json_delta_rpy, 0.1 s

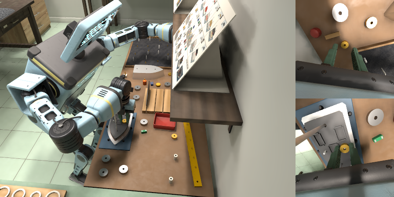R 446 -98 62, 0 -1 -100, 97 25 0, 23. L 569 503 60, 0 -1 -100, -98 20 0, 36. Base. Camera 866 -767 862, -31 70 -65, 92 39 -1

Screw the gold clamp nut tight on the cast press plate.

{"right": {"rotation": {"roll": 0.0, "pitch": 0.0, "yaw": -11.8}, "grip": 0.00}}
